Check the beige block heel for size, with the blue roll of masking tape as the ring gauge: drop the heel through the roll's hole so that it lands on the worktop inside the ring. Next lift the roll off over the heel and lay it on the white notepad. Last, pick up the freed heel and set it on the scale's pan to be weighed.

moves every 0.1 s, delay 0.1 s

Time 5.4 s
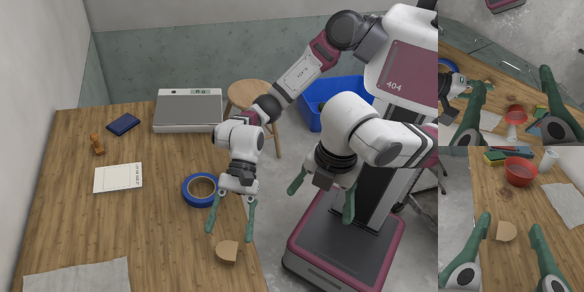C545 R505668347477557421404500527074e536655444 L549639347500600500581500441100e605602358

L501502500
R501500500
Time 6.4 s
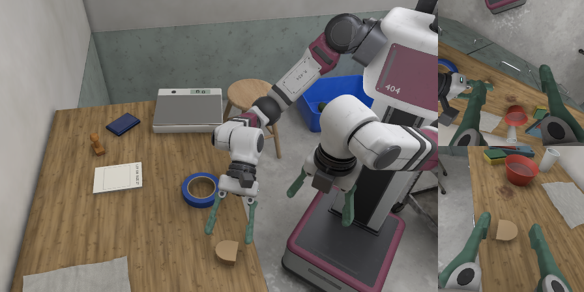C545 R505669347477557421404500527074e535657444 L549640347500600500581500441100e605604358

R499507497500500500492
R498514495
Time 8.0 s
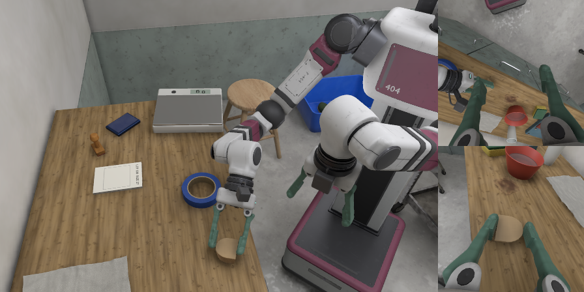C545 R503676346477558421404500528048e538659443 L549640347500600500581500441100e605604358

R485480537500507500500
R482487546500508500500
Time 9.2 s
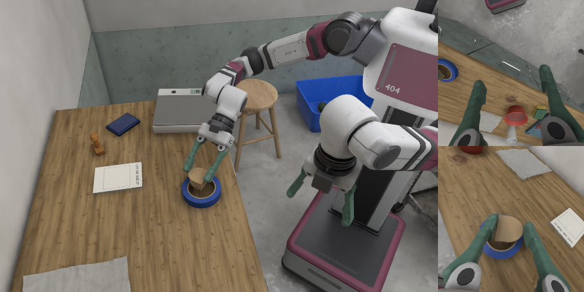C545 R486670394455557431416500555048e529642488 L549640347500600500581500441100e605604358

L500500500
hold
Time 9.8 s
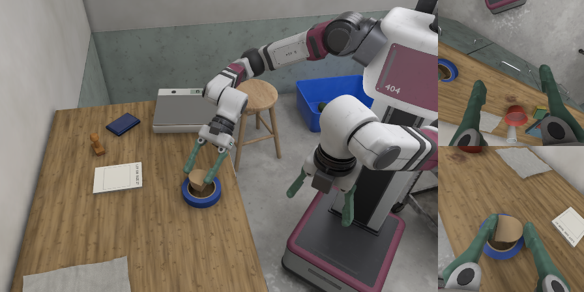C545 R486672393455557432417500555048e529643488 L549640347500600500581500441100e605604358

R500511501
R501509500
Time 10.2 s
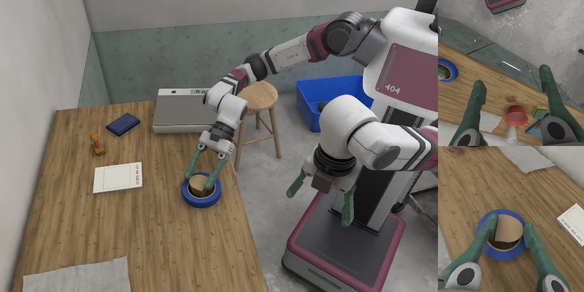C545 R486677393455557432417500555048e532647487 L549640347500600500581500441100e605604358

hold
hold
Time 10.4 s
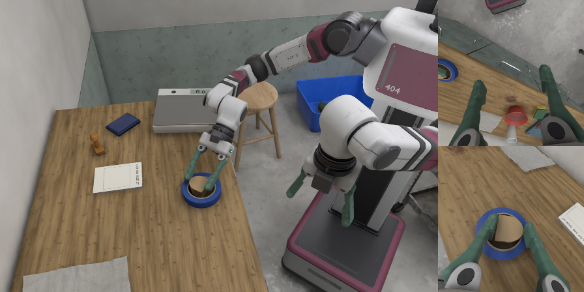C545 R486678394455557432417500555050e532648487 L549640347500600500581500441100e605604358

hold
hold
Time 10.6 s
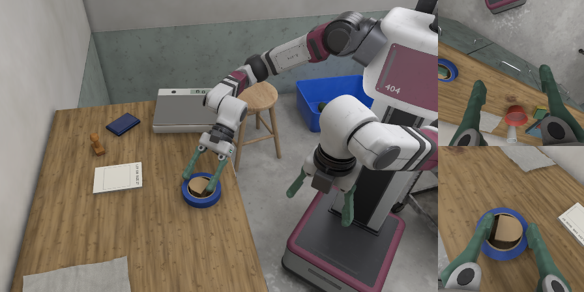C545 R486678394455557432417500555066e532648487 L549640347500600500581500441100e605604358

hold
hold
R502492499500500500460
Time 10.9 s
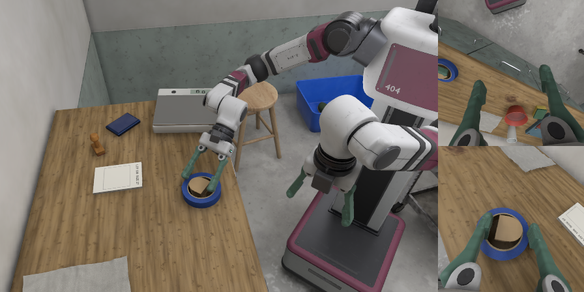C545 R486678394455557432417500555067e532648487 L549640347500600500581500441100e605604358

R506486496500501500460
R515490489500503500460
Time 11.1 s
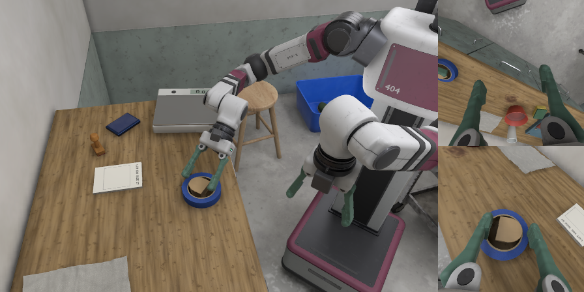C545 R487676393455557432417500555067e532647487 L549640347500600500581500441100e605604358

R523497484500505500460
R522500485500505500464
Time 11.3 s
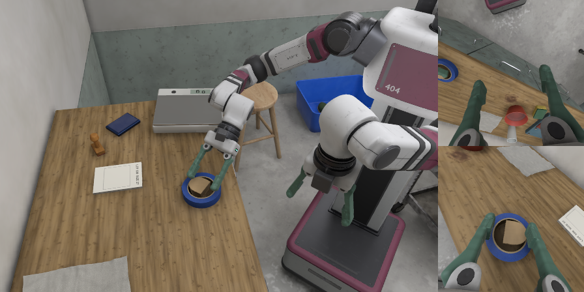C545 R491674390453557433418500558055e531648486 L549640347500600500581500441100e605604358

R516500488500503500500
R509500494
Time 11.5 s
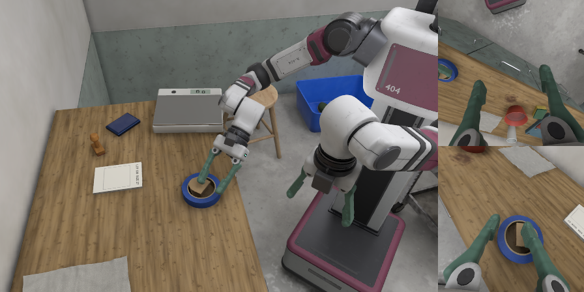C545 R495674387450557435420500561038e533652482 L549640347500600500581500441100e605604358

hold
R500500500
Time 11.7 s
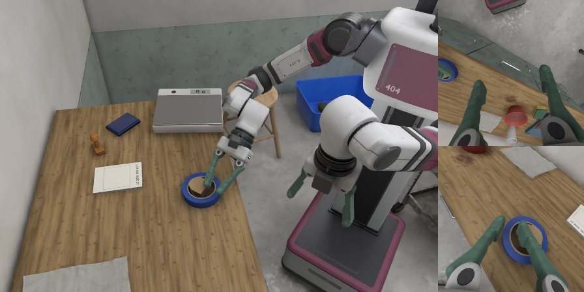C545 R497674386450557435421500561023e534654480 L549640347500600500581500441100e605604358

hold
hold
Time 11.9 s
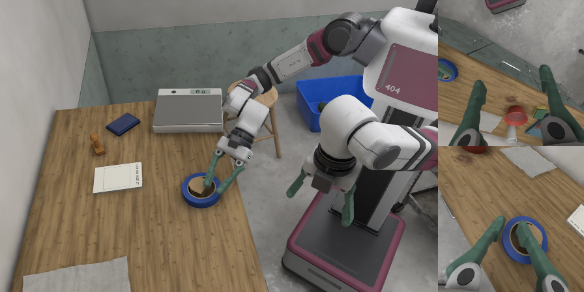C545 R496674386450557435421500561023e534654480 L549640347500600500581500441100e605604358

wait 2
R501507500
R501513499
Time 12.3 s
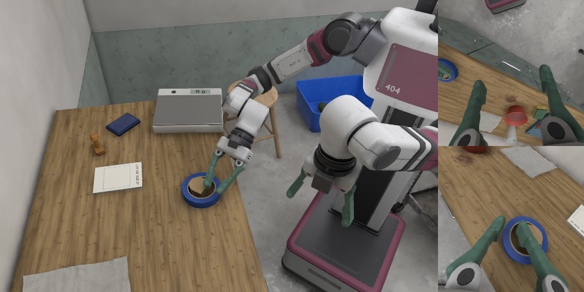C545 R496674386450557435421500561023e534654480 L549640347500600500581500441100e605604358

R501513499
R501511500
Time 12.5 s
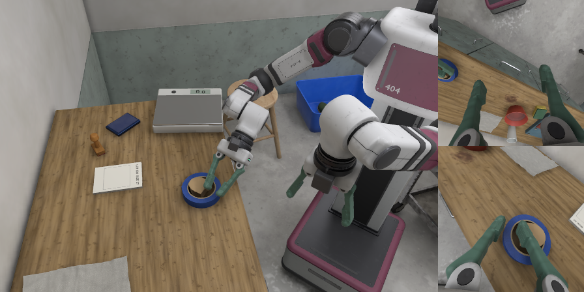C545 R497677386450557435421500561023e536656479 L549640347500600500581500441100e605604358

R500510501
R500509500
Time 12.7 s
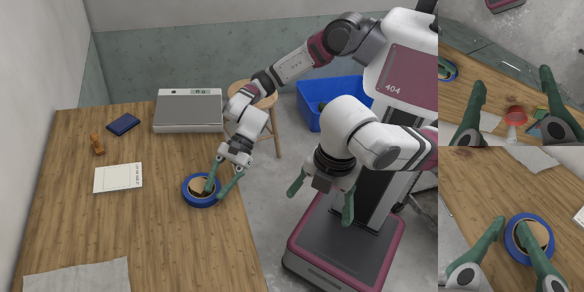C545 R497680385450557435421500561023e538658479 L549640347500600500581500441100e605604358

R500505500
hold
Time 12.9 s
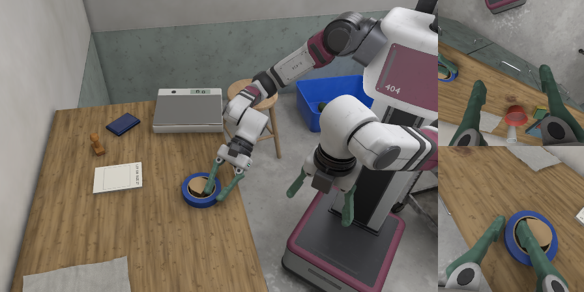C545 R497682385450557435421500561023e539659479 L549640347500600500581500441100e605604358

hold
R500500500500500500477
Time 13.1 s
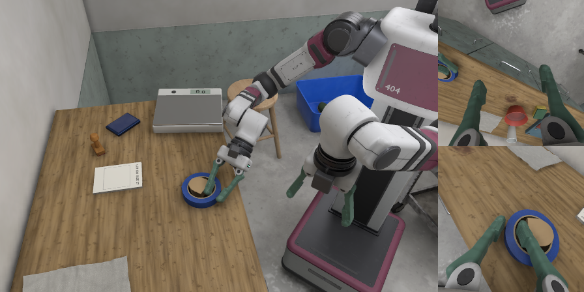C545 R497682386450557435421500561023e539659479 L549640347500600500581500441100e605604358

hold
hold
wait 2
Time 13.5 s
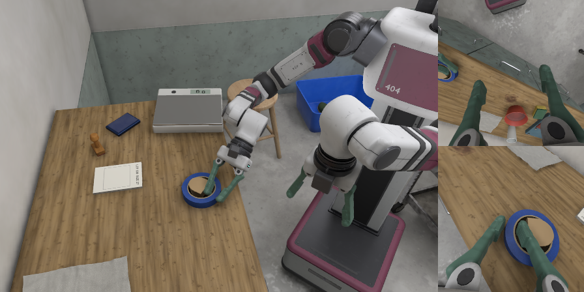C545 R496682386450557435421500561023e539659479 L549640347500600500581500441100e605604358

hold
hold
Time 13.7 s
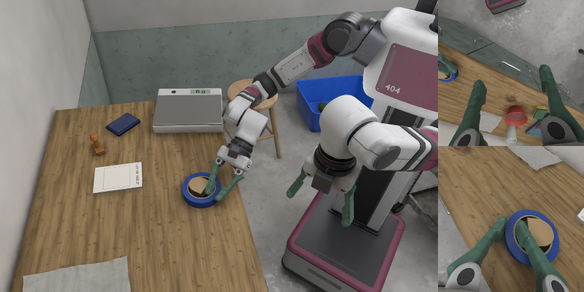C545 R496682386450557435421500561016e539659479 L549640347500600500581500441100e605604358

hold
hold
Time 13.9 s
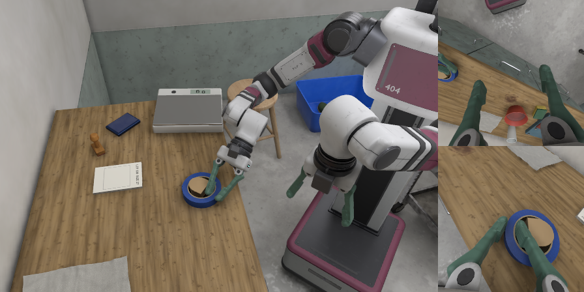C545 R497682386450557435421500561015e539659479 L549640347500600500581500441100e605604358

hold
hold
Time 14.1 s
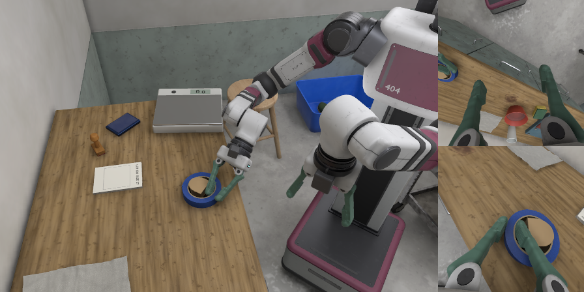C545 R497682386450557435421500561015e539659479 L549640347500600500581500441100e605604358

hold
R500490501
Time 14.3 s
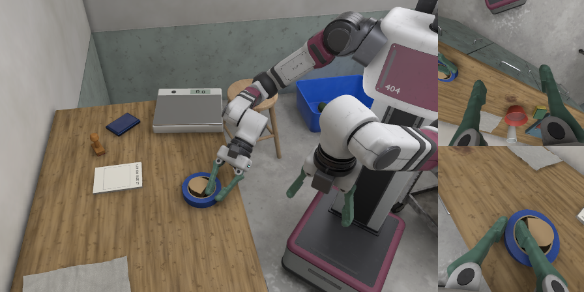C545 R496682386450557435421500561015e539659479 L549640347500600500581500441100e605604358

R499481501
R498476501
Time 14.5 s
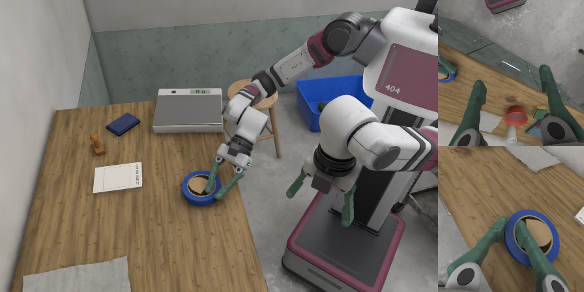C545 R496679386450557435421500561015e538658480 L549640347500600500581500441100e605604358

R495474501500501500500
R480479502500504500500
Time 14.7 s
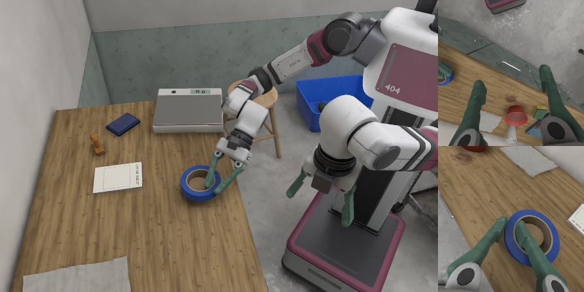C545 R496674386450557435421500561015e535655480 L549640347500600500581500441100e605604358

R463486504500507500500
R452494506500509500500
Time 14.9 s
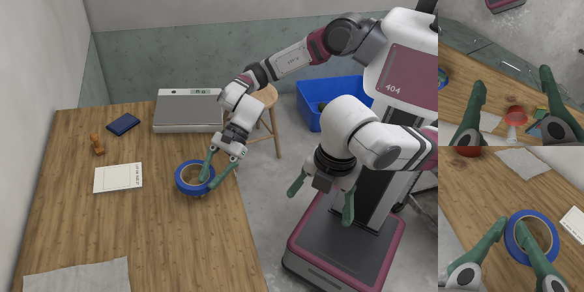C545 R490670387448558437423501564015e531651480 L549640347500600500581500441100e605604358

R449499507500511501500
R448502507500513501500
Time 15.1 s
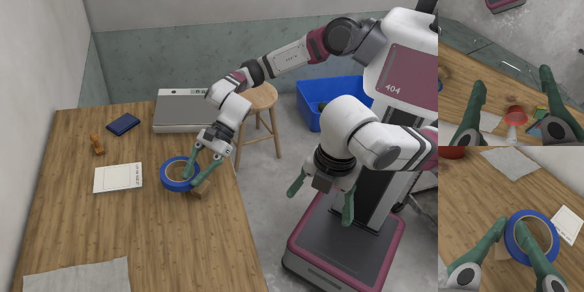C545 R479669388444558441428501569015e528647478 L549640347500600500581500441100e605604358

R448503508501514501500
R449503508500514501500
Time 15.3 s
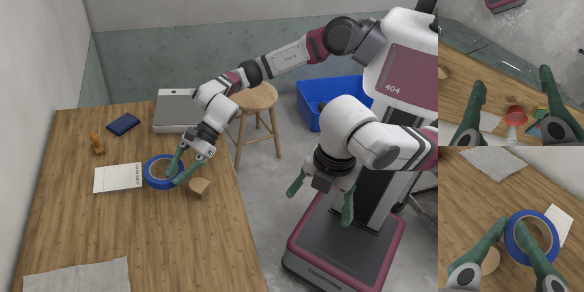C545 R467670390438558447435501576015e526645475 L549640347500600500581500441100e605604358

R449504508500514501500
R449506507500513501500
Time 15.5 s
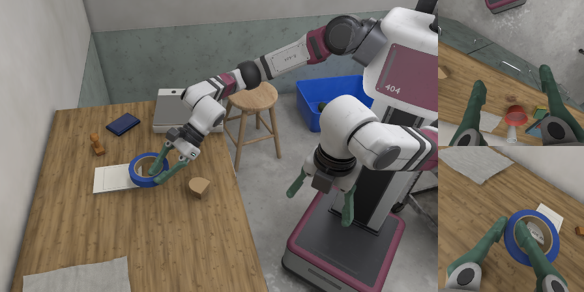C545 R456670392433558453443501582015e524644471 L549640347500600500581500441100e605604358

R450508507501512501500
R458514506501509501500
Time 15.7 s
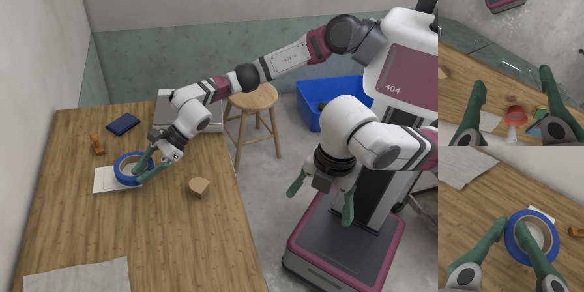C545 R445672394429558460451501587015e522642465 L549640347500600500581500441100e605604358

R468519505500507501500
R482519503500505501500
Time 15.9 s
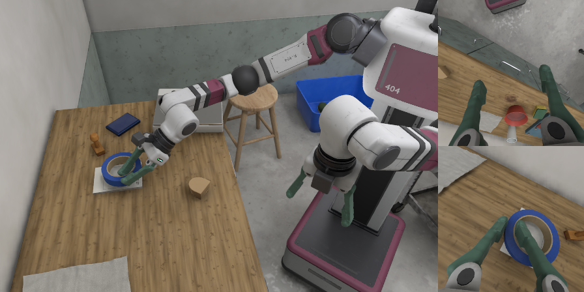C545 R436675395427558464457501590015e520640458 L549640347500600500581500441100e605604358

R494515501
R500508500
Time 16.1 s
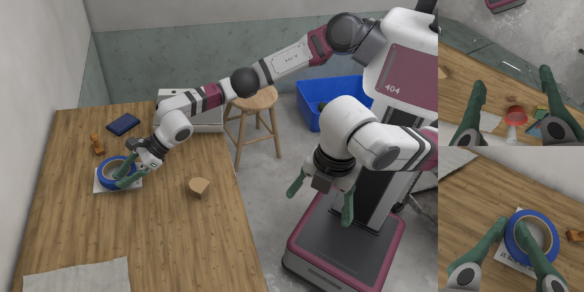C545 R433679396425558466459501591015e520639453 L549640347500600500581500441100e605604358

hold
hold
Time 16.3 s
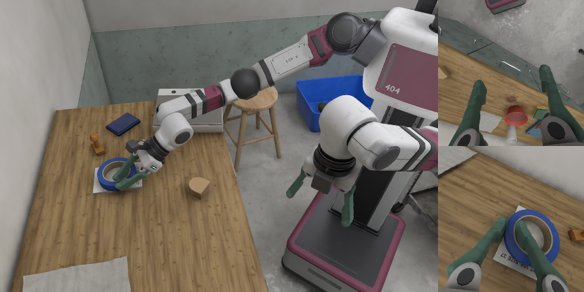C545 R433680396425557467459500591015e520639452 L549640347500600500581500441100e605604358

hold
R500501500500500500517
hold
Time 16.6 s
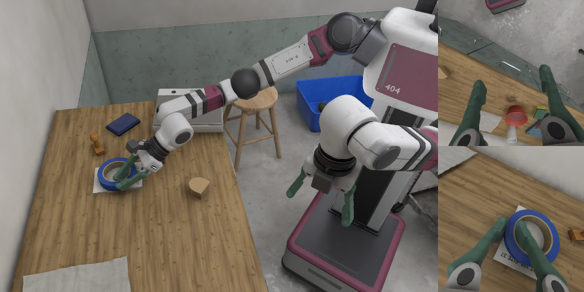C545 R433680396425557467459500591015e520639452 L549640347500600500581500441100e605604358

hold
hold
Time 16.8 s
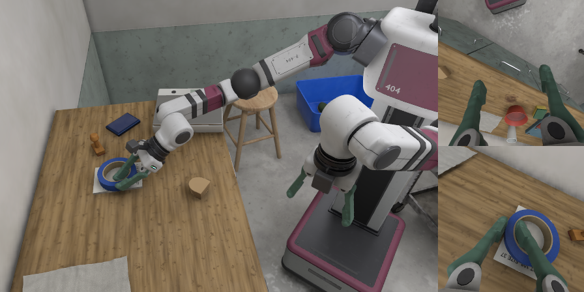C545 R433680396425557467459500591016e520639452 L549640347500600500581500441100e605604358

hold
hold
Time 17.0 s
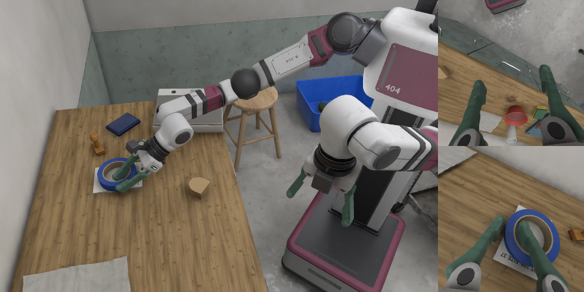C545 R433681396425557467459500591030e520639452 L549640347500600500581500441100e605604358

R501497500500500500540
R502487500500500500540
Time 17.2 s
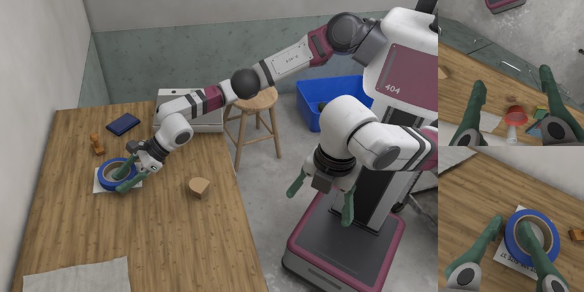C545 R433681396425557467459500591032e520639452 L549640347500600500581500441100e605604358

R506478500500499500538
R523477500500494500500
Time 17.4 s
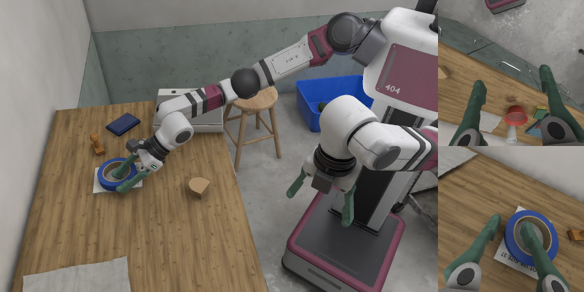C545 R433678396425557467459500591044e520639453 L549640347500600500581500441100e605604358

R541482500500489500500
R552489501500486500500
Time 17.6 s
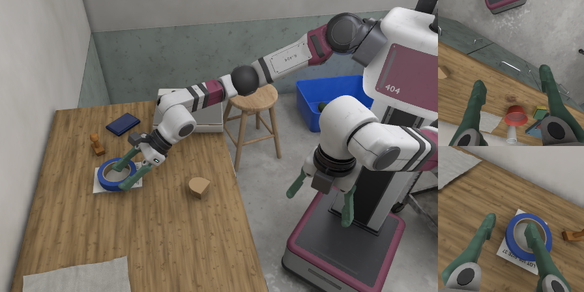C545 R437673396426557464456500590061e520640459 L549640347500600500581500441100e605604358

R556495500500484500500
R557499499500482499500
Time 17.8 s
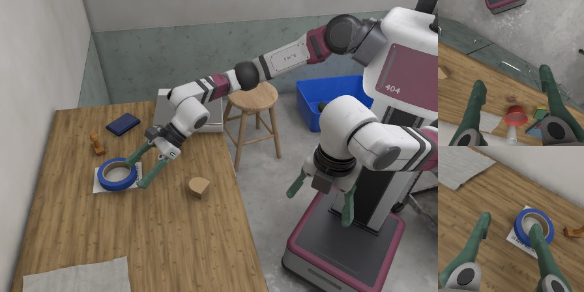C545 R449670396430557457447500585074e522642468 L549640347500600500581500441100e605604358

R556499499500482499500
R555499499500483499500
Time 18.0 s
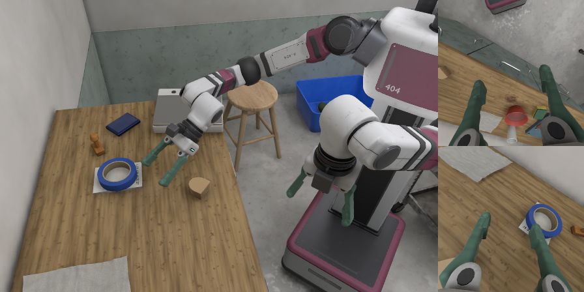C545 R461670395436557448437500577074e524643477 L549640347500600500581500441100e605604358

R553499500500485499500
R543501500500488499500
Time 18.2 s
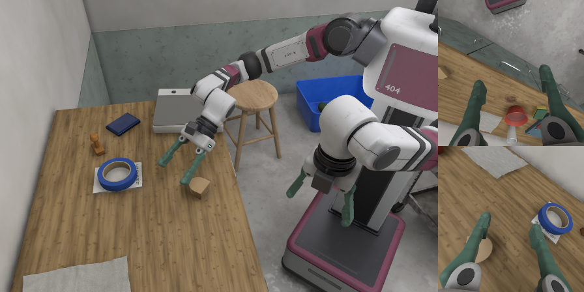C545 R473670395443557441428500569074e526642483 L549640347500600500581500441100e605604358

R530504500500492500500
R515503500
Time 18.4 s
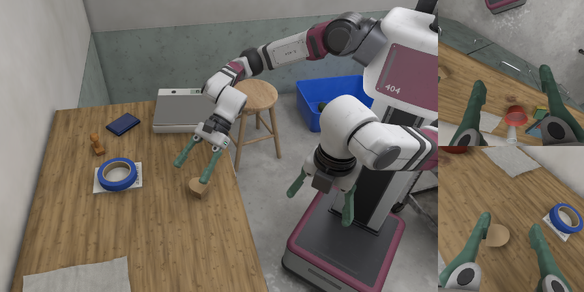C545 R483670395449557436422500562074e528642487 L549640347500600500581500441100e605604358

R505501500
hold
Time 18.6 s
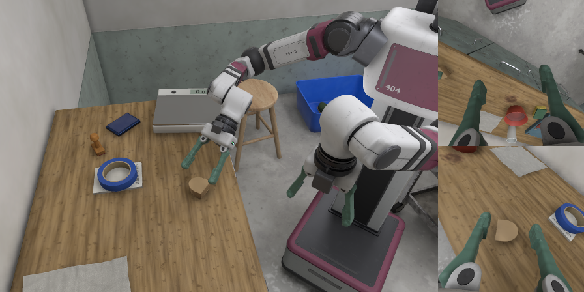C545 R487671395451557434420500560074e529643489 L549640347500600500581500441100e605604358

hold
hold
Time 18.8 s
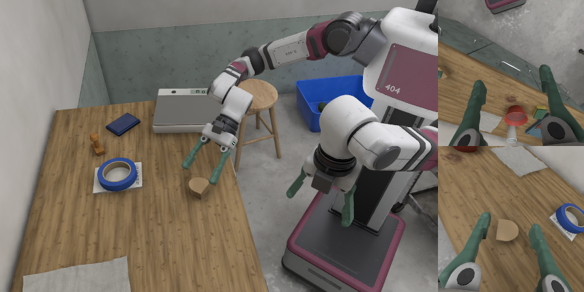C545 R487671395451557434420500560074e529643489 L549640347500600500581500441100e605604358

R498511496500500500492
R496522494500500500466
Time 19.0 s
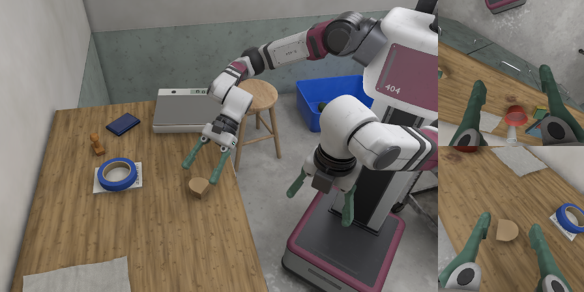C545 R487671395451557434420500560074e529643489 L549640347500600500581500441100e605604358

R497523495
R499519499
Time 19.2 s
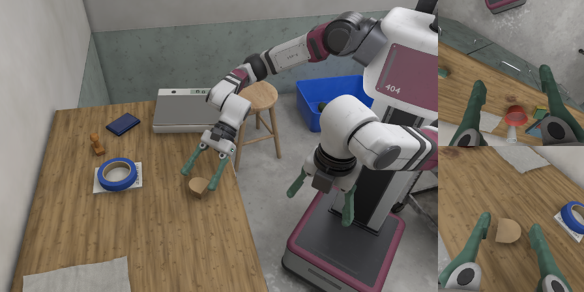C545 R486677393451557434420500560074e531647487 L549640347500600500581500441100e605604358

R500511501
hold
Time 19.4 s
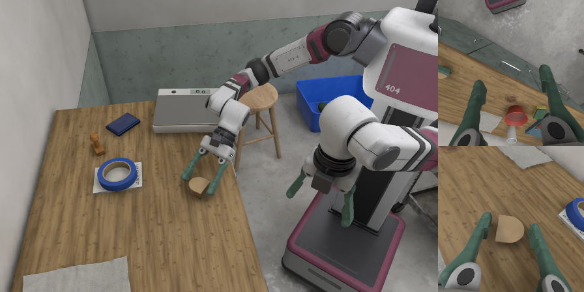C545 R486681393451558434420500560067e533650486 L549640347500600500581500441100e605604358

hold
R500500500500500500479
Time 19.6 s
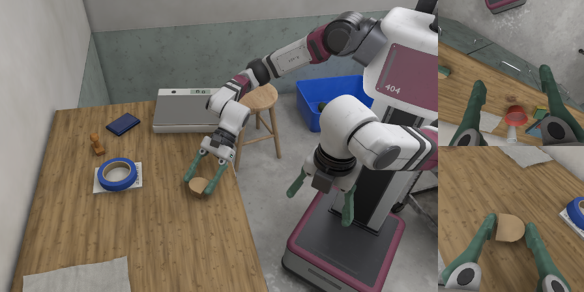C545 R486681393451557434420500560050e534651486 L549640347500600500581500441100e605604358

hold
hold
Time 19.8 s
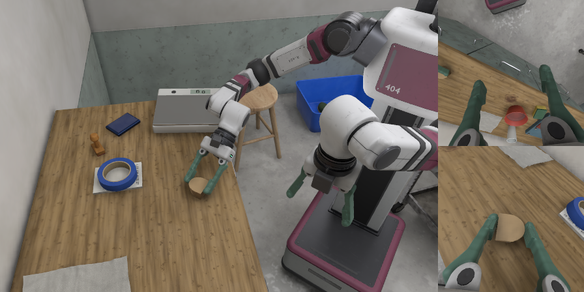C545 R486681393451557434420500560048e534651486 L549640347500600500581500441100e605604358

hold
hold
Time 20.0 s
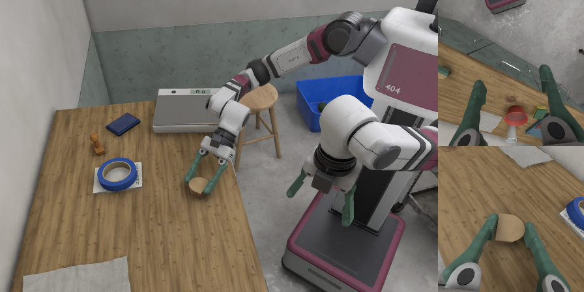C545 R486681393451557434420500560048e534651486 L549640347500600500581500441100e605604358

hold
R500487501500502500500
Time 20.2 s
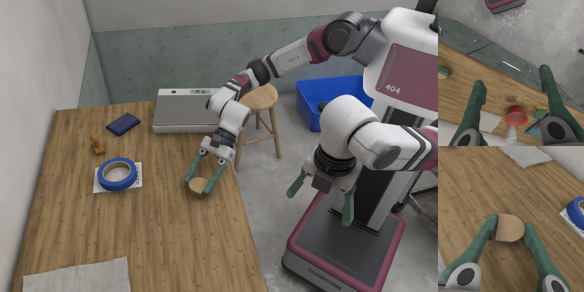C545 R486681393451557434420500560048e534651486 L549640347500600500581500441100e605604358

R499475505500506499500
R497470515500511499500
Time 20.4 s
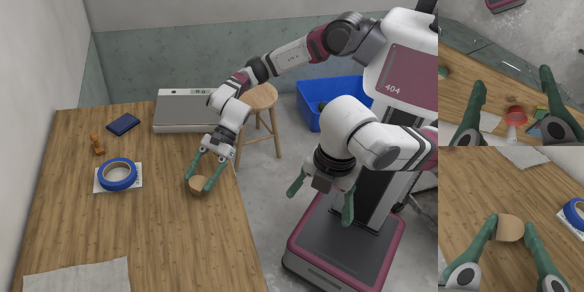C545 R486677394450557435421500562048e533649486 L549640347500600500581500441100e605604358

R495472527500516500500
R494479535500518501500
